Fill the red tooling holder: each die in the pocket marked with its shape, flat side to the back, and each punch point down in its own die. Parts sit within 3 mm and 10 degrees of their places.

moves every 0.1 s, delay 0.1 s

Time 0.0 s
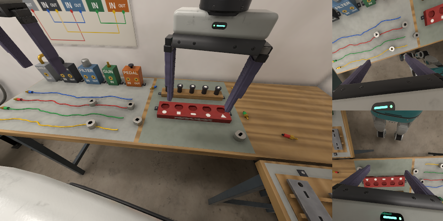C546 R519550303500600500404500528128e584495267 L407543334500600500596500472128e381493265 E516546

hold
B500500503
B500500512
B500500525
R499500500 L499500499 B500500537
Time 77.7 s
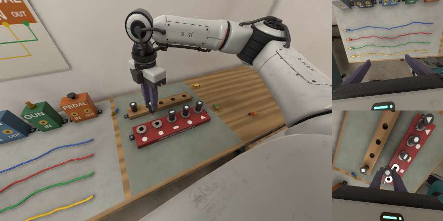C546 R482584329500600500569500427032e556524330 L361543239500600500588500547128e390493172 E472546

R477503466
R484509477
R492514488
R497510496
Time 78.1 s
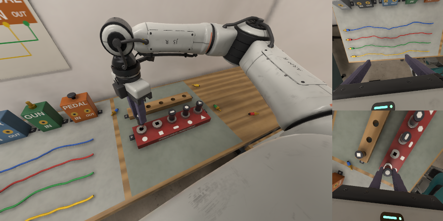C546 R474588319500600500569500428032e548525330 L361543239500600500588500547128e390493172 E472546

hold
R500499500
hold
R500500500
R500501500
R500502500
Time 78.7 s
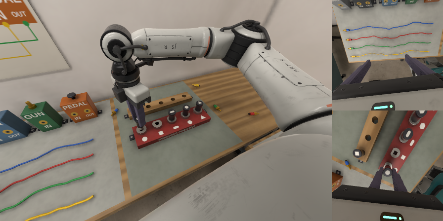C546 R474589318500600500569500428032e548526330 L361543239500600500588500547128e390493172 E472546

R500503500
R500503499
R500502500
R500500500
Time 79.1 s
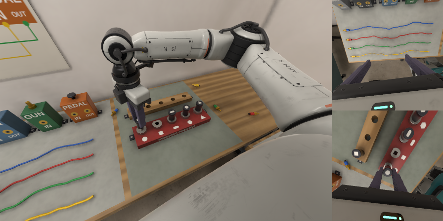C546 R474590318500600500569500428032e548527330 L361543239500600500588500547128e390493172 E472546

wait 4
R500498500
hold
hold
hold
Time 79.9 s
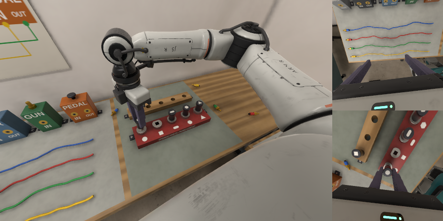C546 R474590318500600500569500428032e548527330 L361543239500600500588500547128e390493172 E472546

R500504500
R500509500
R500510500
R500508500
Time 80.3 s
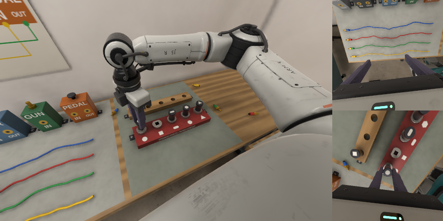C546 R474593318500600500569500428032e548528330 L361543239500600500588500547128e390493172 E472546

hold
R500501500
hold
hold
R500500500500500500520
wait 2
